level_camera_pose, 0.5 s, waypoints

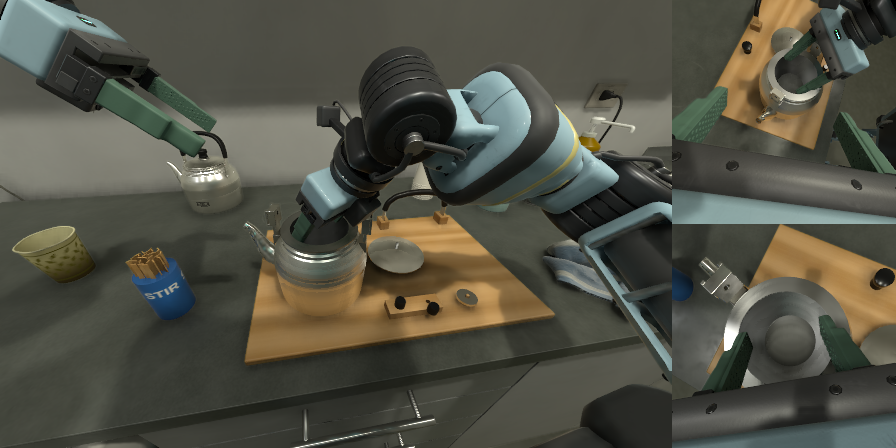R -26 200 295, -40 83 39, 69 -1 72, 70. L -162 56 280, 67 70 23, 32 0 -95, 110. Base. Head -15 34. Camera 347, 0 56 83, 100 0 0
R493550324460583539569499572070 L459514320567570523532500405110 B500500500 E500500

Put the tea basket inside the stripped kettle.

R493550324460583539569499572057 E500499
